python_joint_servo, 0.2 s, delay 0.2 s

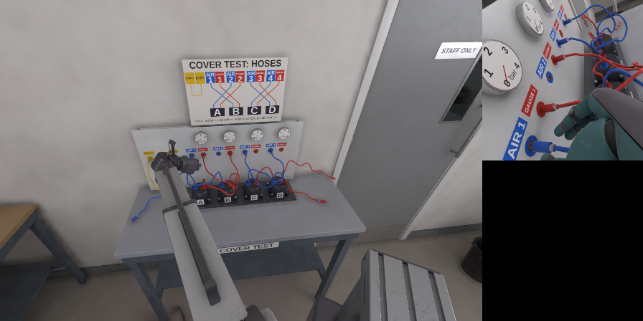R joints 37 90 180 -49 -62 158, 601 -593 1077, 58 -67 -46, -81 -47 -34, 29, tips 21 27 123, 21 67 123, 4 73 123, -13 74 120, -25 64 106. Torso joints 699. Base. Head -64 35. Camera -8 90 1696, 35 -74 -58, -90 -43 0
arm.servo_j([0.647, 1.567, 0.180, -0.859, -1.076, 2.752])
arm.gripper.move(0.029)
arm.move_thumb(0.021, 0.027, 0.123)
arm.move_index(0.021, 0.067, 0.123)
arm.move_middle(0.004, 0.073, 0.123)
arm.move_ring(-0.013, 0.074, 0.120)
arm.move_little(-0.025, 0.064, 0.106)
torso.move(0.699)
base.move(0.000, 0.000, 0.000)
head.move(-1.123, 0.615)

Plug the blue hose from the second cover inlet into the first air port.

arm.servo_j([0.639, 1.514, 0.170, -0.968, -0.972, 2.909])
arm.move_middle(0.004, 0.074, 0.123)
arm.move_ring(-0.013, 0.074, 0.119)
arm.move_little(-0.026, 0.072, 0.108)
